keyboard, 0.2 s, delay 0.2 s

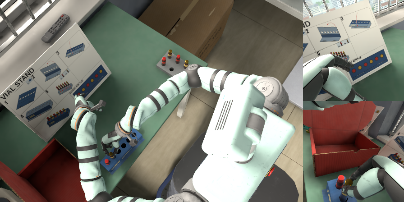R -149 1274 295, -1 87 -50, -100 0 2, 5, tips 14 25 105, 13 48 106, 6 38 53. L -227 1216 484, 34 88 33, 77 -5 -64, 81, tips 13 11 103, 18 -89 104, 3 -89 105. Base. Camera 1367, 1 93 37, 100 -1 0

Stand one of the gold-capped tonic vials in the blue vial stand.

R> f5 x5 thumb -1 0 -1
